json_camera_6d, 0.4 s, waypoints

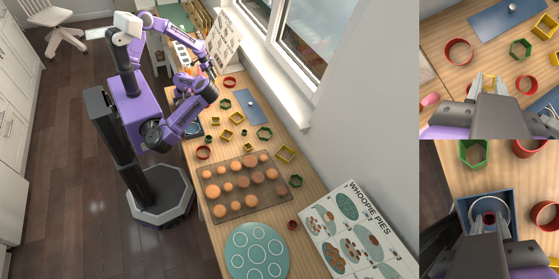R -164 -231 1473, -6 46 89, 95 -25 19, 29. L 28 -400 1509, 45 68 57, -40 73 -56, 29. Base. Camera 1928, 0 -60 -80
{"right": {"position": [-0.164, -0.231, 1.473], "rotation": [-0.303, -0.855, 0.420, 0.951, -0.246, 0.186], "gripper": 0.029}, "left": {"position": [0.028, -0.400, 1.509], "rotation": [0.797, -0.024, -0.604, -0.399, 0.729, -0.556], "gripper": 0.029}, "base": [0.000, 0.000, 0.000]}

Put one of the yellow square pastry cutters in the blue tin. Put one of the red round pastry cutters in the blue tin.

{"right": {"position": [-0.164, -0.231, 1.473], "rotation": [-0.304, -0.855, 0.420, 0.951, -0.247, 0.186], "gripper": 0.044}, "left": {"position": [0.020, -0.389, 1.501], "rotation": [0.753, 0.045, -0.656, -0.499, 0.689, -0.526], "gripper": 0.017}, "base": [0.000, 0.000, 0.000]}
